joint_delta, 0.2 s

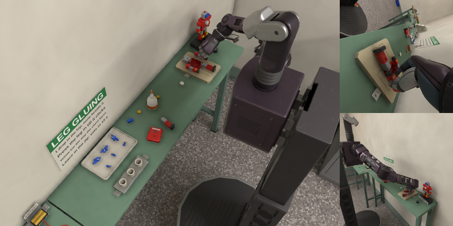R joints 17 65 -32 53 127 -66 -143, 413 -462 51, 47 -2 -88, 3 100 -1, 5, tips 14 27 105, 14 50 105, 5 38 53, -9 36 47, -18 35 43. Torso joints 732. Base. Camera -17 644 1228, 28 -51 -81, -87 -48 0

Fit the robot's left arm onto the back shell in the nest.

R491501504505506510501495t502513496i501488496m500500500r500500500l500500500 B500500500
